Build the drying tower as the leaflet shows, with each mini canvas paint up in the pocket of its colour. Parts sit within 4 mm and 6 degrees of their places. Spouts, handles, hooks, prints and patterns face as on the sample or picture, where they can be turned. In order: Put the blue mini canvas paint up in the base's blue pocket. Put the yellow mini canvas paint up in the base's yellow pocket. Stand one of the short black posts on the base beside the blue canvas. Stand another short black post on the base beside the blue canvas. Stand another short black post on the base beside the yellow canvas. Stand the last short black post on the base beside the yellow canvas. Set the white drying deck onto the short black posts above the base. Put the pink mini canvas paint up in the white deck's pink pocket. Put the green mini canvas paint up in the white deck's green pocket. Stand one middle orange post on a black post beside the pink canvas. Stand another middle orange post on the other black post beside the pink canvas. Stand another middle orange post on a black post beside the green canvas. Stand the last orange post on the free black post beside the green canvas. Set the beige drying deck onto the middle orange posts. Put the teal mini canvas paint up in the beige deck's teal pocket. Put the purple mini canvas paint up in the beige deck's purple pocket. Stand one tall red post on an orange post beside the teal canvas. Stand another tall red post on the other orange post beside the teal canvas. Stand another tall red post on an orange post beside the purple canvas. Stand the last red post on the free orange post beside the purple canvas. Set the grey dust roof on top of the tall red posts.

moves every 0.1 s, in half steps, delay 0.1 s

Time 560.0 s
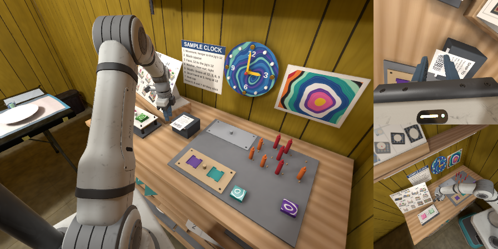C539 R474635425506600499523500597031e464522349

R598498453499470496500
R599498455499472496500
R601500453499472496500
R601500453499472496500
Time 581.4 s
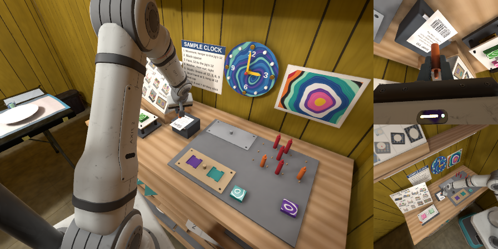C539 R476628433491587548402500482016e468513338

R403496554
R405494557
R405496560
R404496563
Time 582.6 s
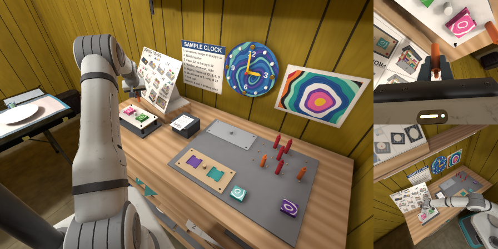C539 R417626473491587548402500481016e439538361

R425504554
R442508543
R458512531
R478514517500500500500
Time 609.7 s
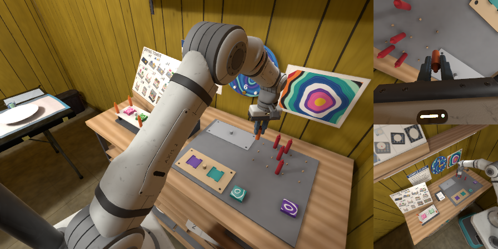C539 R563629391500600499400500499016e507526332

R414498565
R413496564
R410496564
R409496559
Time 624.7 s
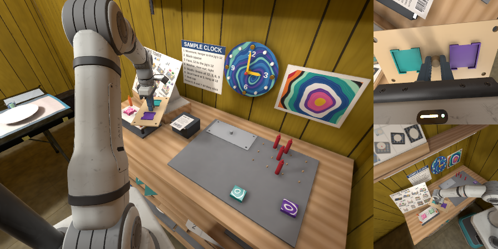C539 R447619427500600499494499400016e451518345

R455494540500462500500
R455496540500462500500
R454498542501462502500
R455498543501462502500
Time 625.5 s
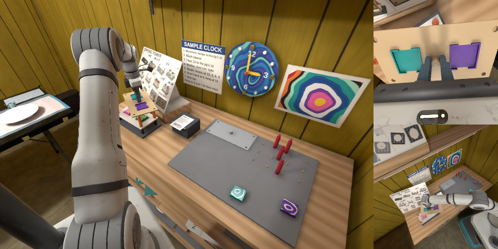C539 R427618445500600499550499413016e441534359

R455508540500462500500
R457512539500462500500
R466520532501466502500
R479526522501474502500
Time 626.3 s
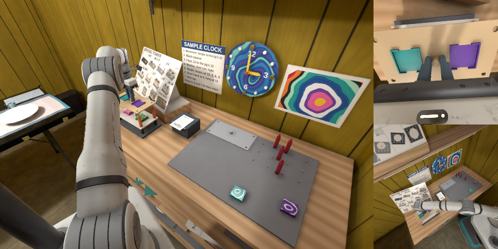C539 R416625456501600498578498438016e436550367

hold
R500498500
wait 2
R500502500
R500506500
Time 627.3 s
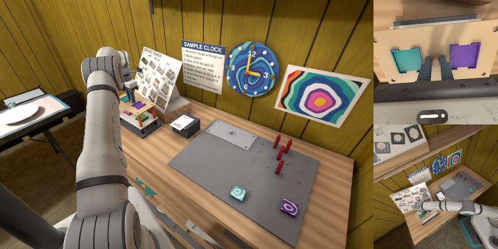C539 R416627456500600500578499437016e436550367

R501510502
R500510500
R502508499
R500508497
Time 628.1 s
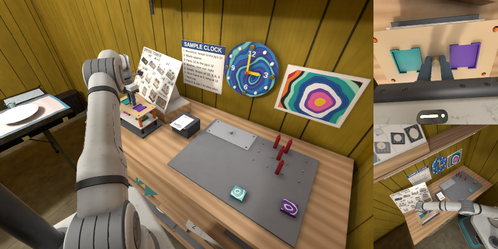C539 R416632456500600499578499437016e436551368

R500506500
hold
hold
R500502500500500500510
R500502500500500500509
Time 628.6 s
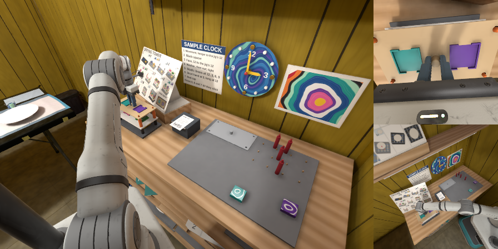C539 R416633456500600499578499437016e436552368

hold
hold
R499496498
R499482498
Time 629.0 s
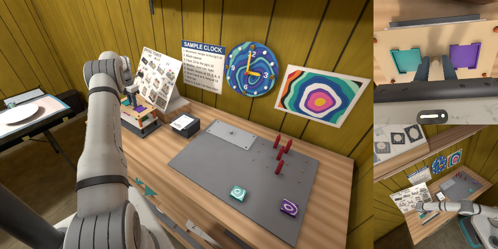C539 R416633456500600499578499437025e436552368

R503466498
R514450486502504499500
R529440472502510499540
R551452452503518498540
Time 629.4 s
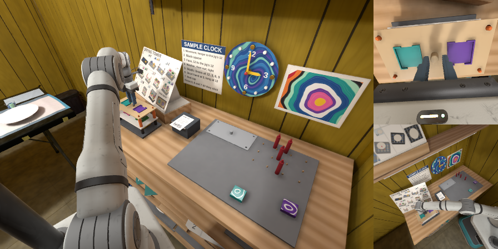C539 R418625454501600500577499436025e437544364

R572474436505524496540
R580492427503528495539
R580498424503528495500
R578506425503528495500
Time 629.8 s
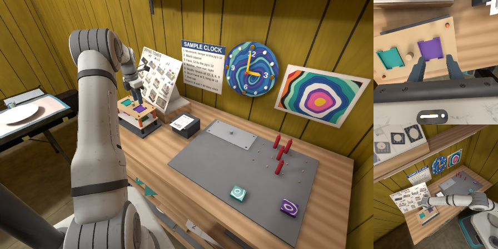C539 R433620440504600503564500423050e445525352

R578510425503528495500
R580512424501528494500
R580514424501526494500
R578516425502526493500
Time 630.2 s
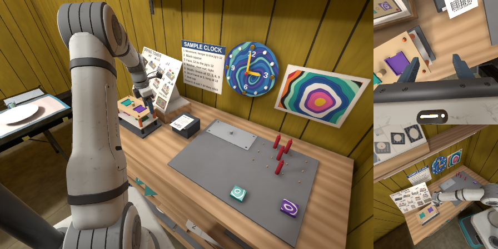C539 R450622424508600504547500412067e452515341

R578516425502528493500
R578516425501528494500
R580518427501528494500
R580520427502528493500
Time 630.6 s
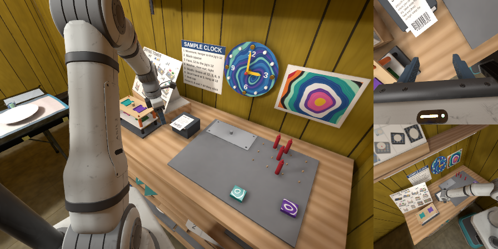C539 R467626408513599503528500404067e458509333

R578520425499528493500
R577520424499526493500
R578520425499526493500
R578520425499528493500
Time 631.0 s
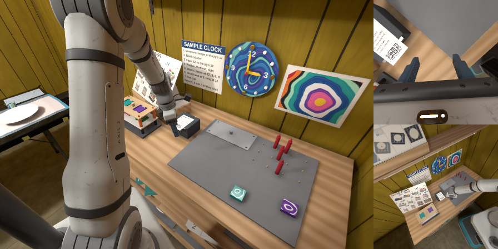C539 R484631392518598501508500400067e464506327

R578520425499528493500
R578520425499528493500
R577520424499528493500
R577520424498528494500
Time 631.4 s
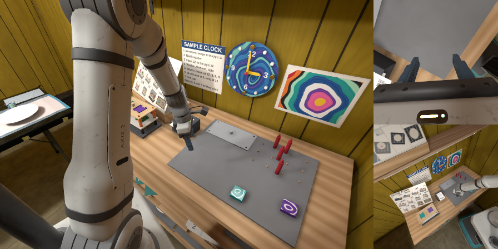C539 R501635376523597497487500401067e471504323

R577522424497528492500
R578522425497528492500
R577524424497526492500
R577524424498526494500
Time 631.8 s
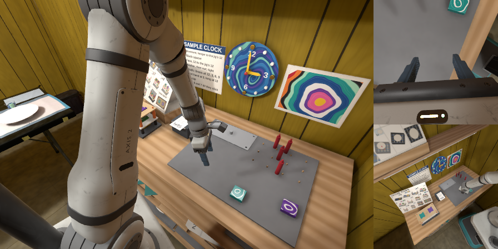C539 R517640359526596490467499406067e479505320

R576524425498528494500
R569524433497526492500
R561524442497522492500
R550522453496518495500
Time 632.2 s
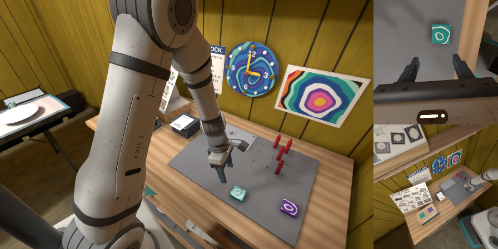C539 R532645344527595484449500414067e489508319

R537520463498514497500
R523516477499508498500
R511512488499504498500
R505506496
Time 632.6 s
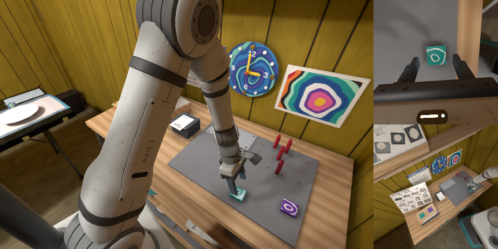C539 R539649337527594480442499419067e495511319

R502502499499502498500
hold
R500500500
hold
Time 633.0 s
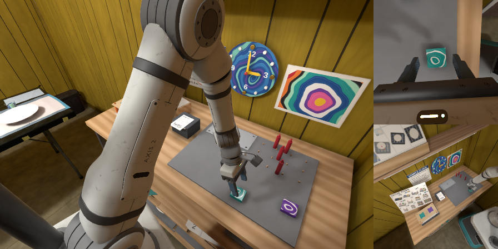C539 R540650337527594479441499419067e495511320

hold
R500514500
R499528498
R500538500
R500540500
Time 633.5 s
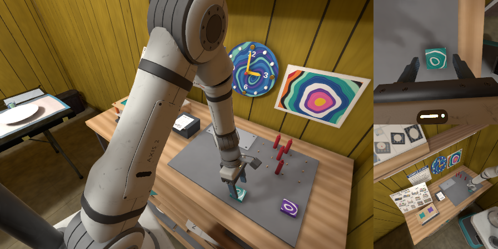C539 R540655337527594479441499419067e498514323

R500536500
R500528500
R500518500
R500510500
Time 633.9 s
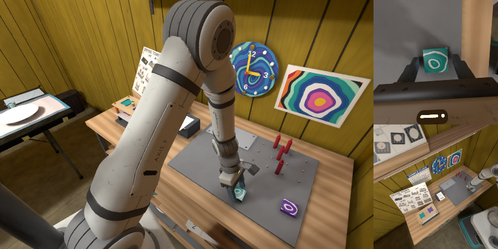C539 R540661337527594479441499419067e502518326

hold
hold
hold
R500500500501500502476
hold
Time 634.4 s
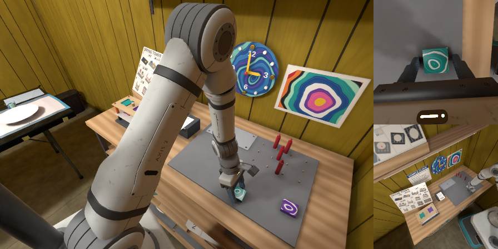C539 R540662337527594479441499419066e502519327

hold
hold
hold
hold
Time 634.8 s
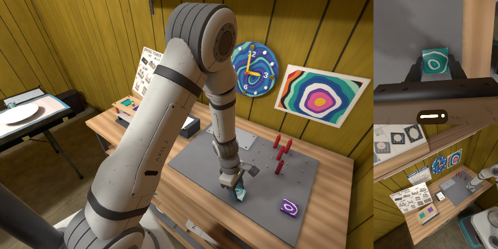C539 R540662337527594480441499419048e502519326

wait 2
R499482498
R497464502500504500500
R486450511502514499500
R470446524500524500500
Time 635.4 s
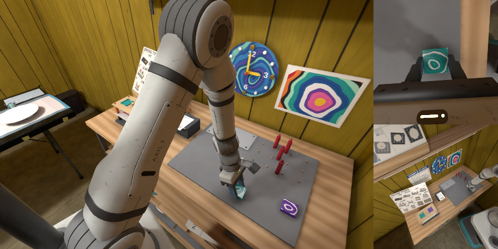C539 R539656338526594479437500422048e498515324

R457452536500532500500
R451460544500536500500
R446468548501538502500
R444472549501538502500
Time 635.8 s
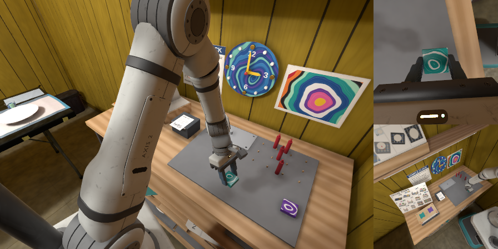C539 R529646347520594473420500440048e489511324

R443476548501538502500
R444478549501538502500
R443480550501538502500
R441480552500538500500
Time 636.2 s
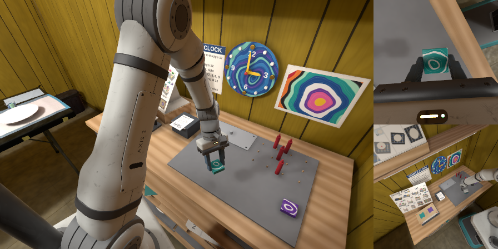C539 R516642357512594469406500465048e483510328

R441482552502538499500
R441484552503538500500
R444484552501538502500
R443486553501538502500
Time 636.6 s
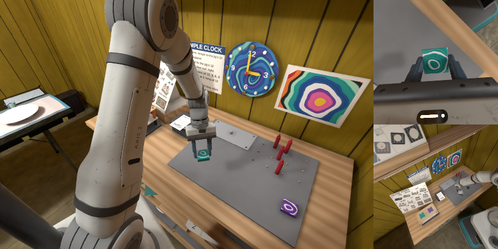C539 R504638369504594467400501493048e478511332

R443486553501538502500
R441486552500538500500
R441486552500538500500
R441488554503538500500
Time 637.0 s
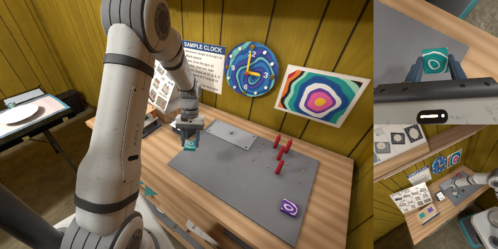C539 R491635380495594468402502521048e474513336

R441488554503538500500
R443488553500538500500
R441488554500538500500
R442488556501538502500
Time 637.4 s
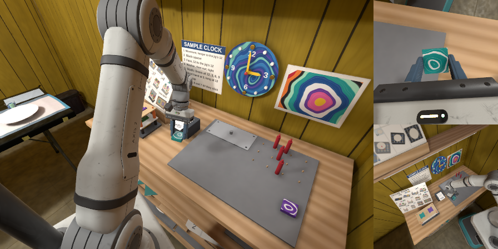C539 R479632392487595471412503548048e470516340

R441488554501538502500
R443488553500538500500
R441488554500538500500
R442488556502538499500
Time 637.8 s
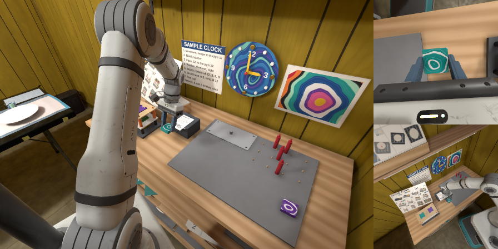C539 R466630403480595475429503570048e466518344

R444488555502538499500
R442488556501538502500
R442488556501538502500
R444488555500538500500
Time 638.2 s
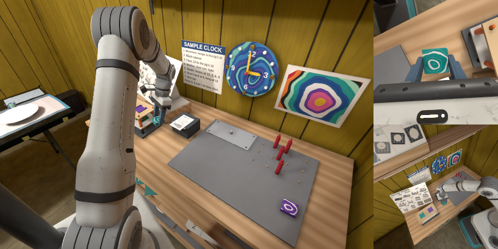C539 R454627415474595482452503587048e462521348

R444488555500538500500
R442490556500538500500
R442490556502538499500
R442490556502538499500
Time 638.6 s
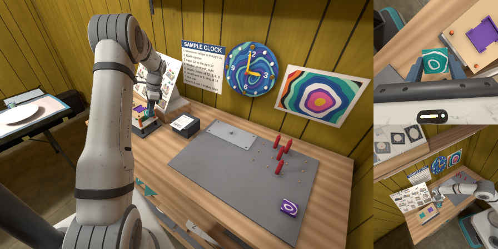C539 R442625427471595490478504598048e457524352

R445488556500538500500
R445490556500538500500
R445492556501538502500
R442492556501538502500
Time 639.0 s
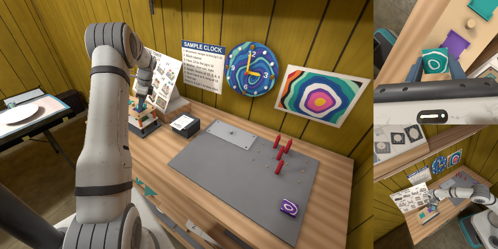C539 R430623439470595498506504600048e452529356

R442494556500540500500
R443494558500538500500
R445496556500538500500
R447498555500538500500
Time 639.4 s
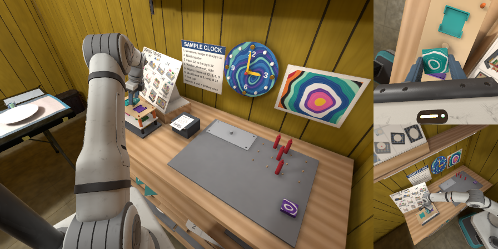C539 R418622452471596506534504594048e445536361

R447502555500538500500
R445508553500538500500
R458518544501532502500
R471526531501524502500
